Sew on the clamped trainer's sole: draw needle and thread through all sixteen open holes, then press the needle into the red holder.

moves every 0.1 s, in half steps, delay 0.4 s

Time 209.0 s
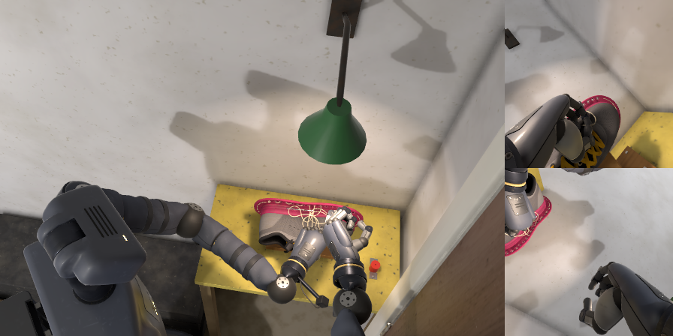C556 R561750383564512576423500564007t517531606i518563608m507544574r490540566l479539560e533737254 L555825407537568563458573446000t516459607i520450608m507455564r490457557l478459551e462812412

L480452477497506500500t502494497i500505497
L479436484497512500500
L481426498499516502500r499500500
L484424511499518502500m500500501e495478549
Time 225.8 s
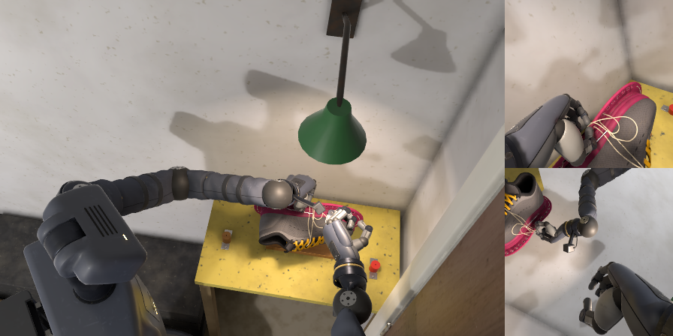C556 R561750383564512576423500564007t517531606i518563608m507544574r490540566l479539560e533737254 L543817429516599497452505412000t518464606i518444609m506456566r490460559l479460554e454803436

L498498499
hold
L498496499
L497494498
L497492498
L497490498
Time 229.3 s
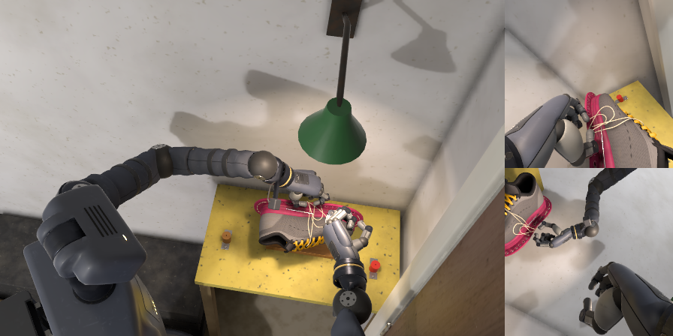C556 R561750383564512576423500564007t517531606i518563608m507544574r490540566l479539560e533737254 L545812425516599498401516502006t518468607i518438608m506456574r490459566l478461560e442797451

L503528500
L501522498
L501514498
hold
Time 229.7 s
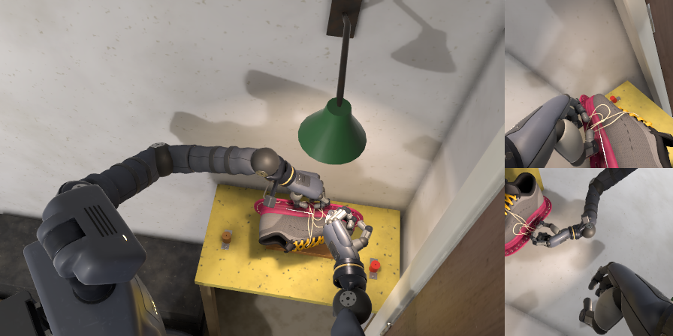C556 R561750383564512576423500564007t517531606i518563608m507544574r490540566l479539560e533737254 L546816424517599497402517513006t518468607i518438608m506456574r490459566l478461560e441797451

hold
hold
hold
L500502500514500498500
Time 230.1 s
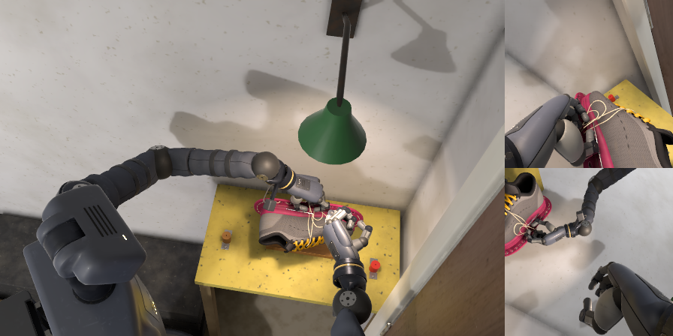C556 R561750383564512576423500564007t517531606i518563608m507544574r490540566l479539560e533737254 L546819424517598497402517513006t518468607i518438608m506456574r490459566l478461560e440799450

L498502499528500496500
L498500499531500496500
L498500499528500496500
L500502500517500498500
L500500500506500499500
hold
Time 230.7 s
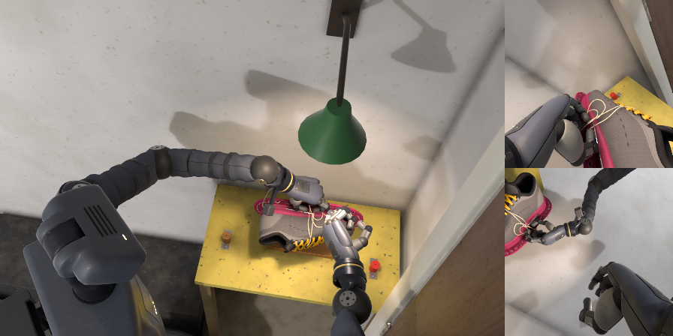C556 R561750383564512576423500564007t517531606i518563608m507544574r490540566l479539560e533737254 L546820425519598510403518515006t518468607i518438608m506456574r490459566l478461560e441798450

hold
hold
L500500500t500497500i500504500
Lt500496500i501505500
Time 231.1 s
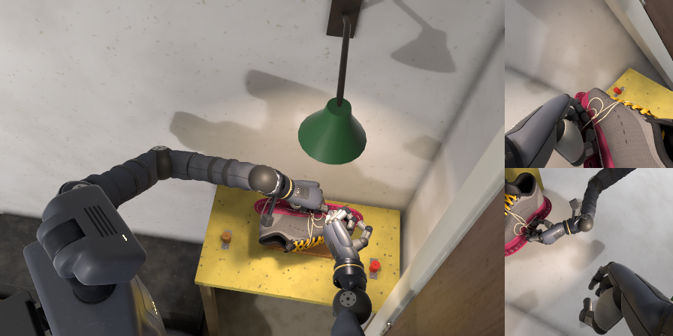C556 R561750383564512576423500564007t517531606i518563608m507544574r490540566l479539560e533737254 L546820425521596520403517517006t518468607i518438608m506456574r490459566l478461560e441798450

Li501505500
Lt500497500i501505500
Li500505500
Lt500498500i500505500
Lt499498500i500505499
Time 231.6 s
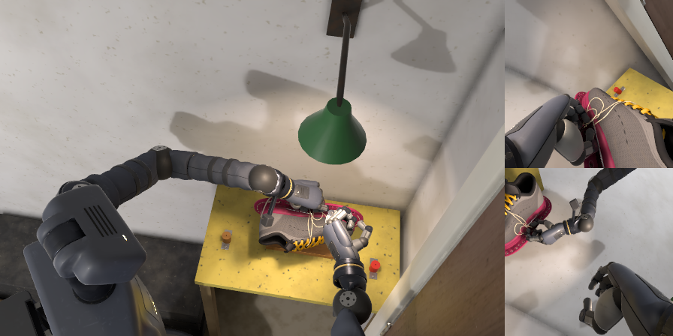C556 R561750383564512576423500564007t517531606i518563608m507544574r490540566l479539560e533737254 L546820425521596520403517517001t518465607i519441608m506456574r490459566l478461560e441798450

Lt500497500i501505499
Lt500496500i501505499
Lt500495500
Lt500495499
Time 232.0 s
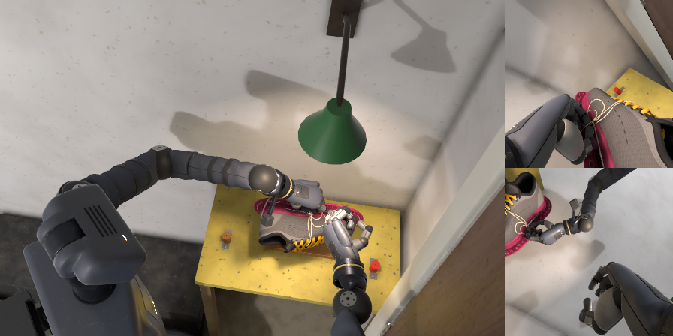C556 R561750383564512576423500564007t517531606i518563608m507544574r490540566l479539560e533737254 L546820425521596520403517517000t518463607i519447608m506456574r490459566l478461560e441798450

Lt500494499
Lt500497497i500504497
Lt501494495i501507495m500500497r500500498l501499498
L500498500t501491494i502510493r500500497
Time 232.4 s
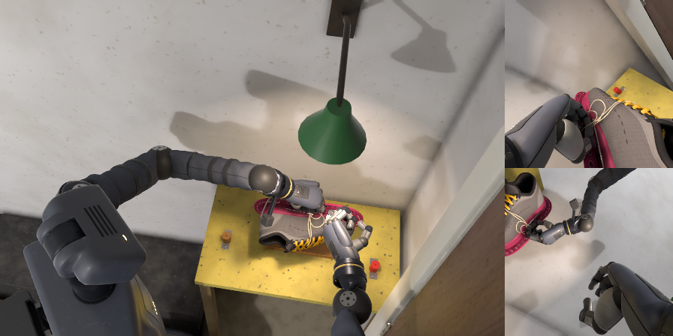C556 R561750383564512576423500564007t517531606i518563608m507544574r490540566l479539560e533737254 L546820425521596520403517517000t517460608i520450609m506456574r490459566l478461560e441798450

L500488500t501490494m500500497l501500497
L500478497m500500497r500500497l501500497
L499472494m500500497r500500497
L500472493m500500497r500500497l500500498
